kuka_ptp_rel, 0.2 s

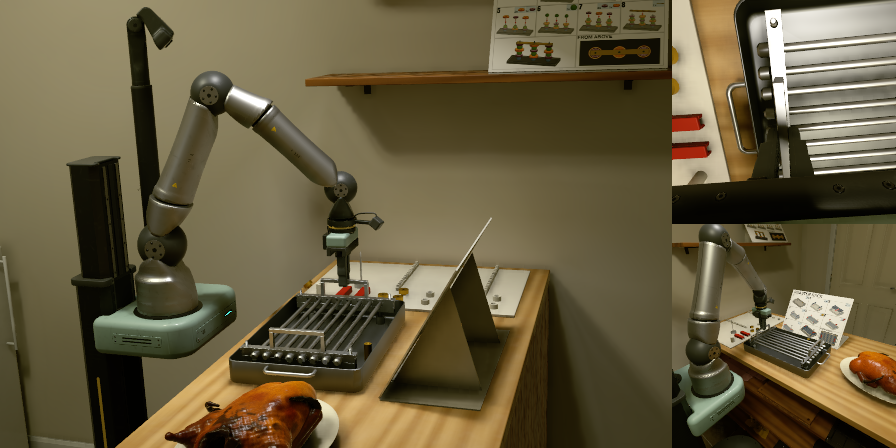R joints -10 17 6 118 -4 45 17, 454 110 106, 0 -1 -100, 2 -100 1, 9. Torso joints 496. Base. Camera 1052 -1711 690, -31 92 -23, 95 31 -4

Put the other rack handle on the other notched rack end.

PTP_REL {A1 0.04, A2 -0.01, A3 -0.01, A4 0.04, A5 0.01, A6 -0.02, A7 -0.05}
GRIP(0.1)
